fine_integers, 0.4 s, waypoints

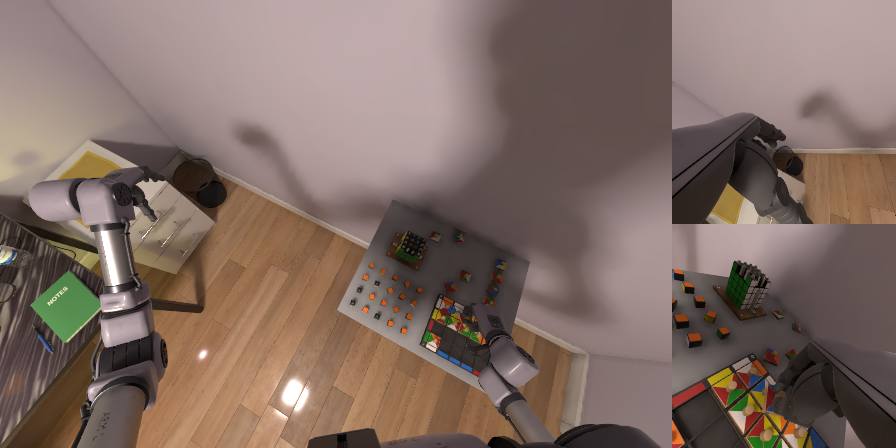R 175 -430 67, 1 1 -100, 96 -29 0, 4, tips 15 35 124, 21 54 125, 5 54 125, -12 42 56, -27 39 52. L 593 424 338, 0 0 -100, -100 0 0, 96, tips 15 12 123, 26 -105 124, 5 -106 125, -16 -106 122, -40 -102 103. Base. Camera 215 -8 946, 36 -5 -93, -14 -99 0
17518,-43007,6703,-25264,-18644,-154,436,1487,3481,12403,2102,5392,12530,500,5441,12497,-1168,4190,5611,-2743,3872,5173,59271,42421,33777,22214,-22213,13,9600,1502,1198,12309,2592,-10543,12443,500,-10620,12530,-1612,-10636,12167,-3973,-10203,10318,0,0,0

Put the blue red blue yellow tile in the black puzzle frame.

11013,-36849,6057,-28689,-13012,-414,46,1579,4254,12194,2101,4987,12440,500,5216,12392,-1154,4177,5611,-2737,3950,5115,59265,42453,33754,22218,-22215,-3,9600,1501,1198,12309,2592,-10543,12444,500,-10620,12530,-1612,-10636,12167,-3973,-10203,10318,0,1,-1
